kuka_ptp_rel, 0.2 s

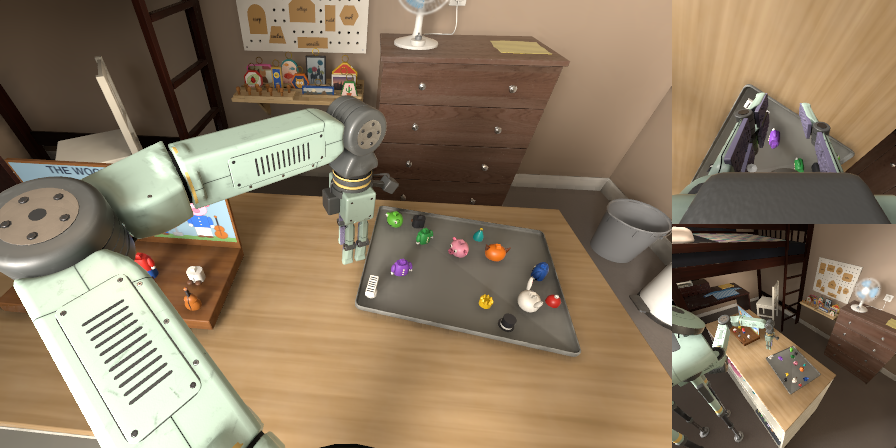R joints -59 106 84 110 73 91 13, 681 21 901, 0 1 -100, 90 43 0, 40. Torso joints 616. Base. Head 5 42. Camera 239 7 1353, 74 6 -67, 9 -100 0

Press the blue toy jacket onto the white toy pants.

PTP_REL {A1 7.85, A2 0.68, A3 1.87, A4 -1.16, A5 -0.05, A6 -1.79, A7 -9.65}
